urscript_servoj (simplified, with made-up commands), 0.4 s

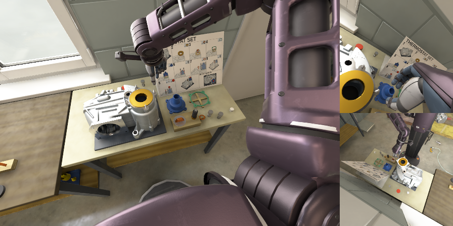R joints 127 28 -131 112 82 -65 104, 498 -104 996, -13 3 -99, 91 -38 -13, 26, tips 12 21 104, 20 59 105, 5 60 105, -8 34 55, -18 33 50. Torso joints 639. Base. Head -20 57. Camera 117 -26 1347, 52 -19 -84, -34 -94 0
servoj([2.2088, 0.4803, -2.2813, 1.9621, 1.4325, -1.1424, 1.8155])
rq_move(173)
set_thumb([0.012, 0.021, 0.104])
set_index([0.020, 0.059, 0.105])
set_middle([0.005, 0.060, 0.105])
set_ring([-0.008, 0.034, 0.055])
set_little([-0.018, 0.033, 0.050])
set_torso([0.639])
set_base([0.000, 0.000, 0.0000])
set_head([-0.3511, 0.9871])

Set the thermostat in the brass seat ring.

servoj([1.9747, 0.7188, -2.3029, 2.1896, 0.9232, -1.1511, 1.9180])
rq_move(165)
set_thumb([0.012, 0.019, 0.105])
set_ring([-0.008, 0.034, 0.056])
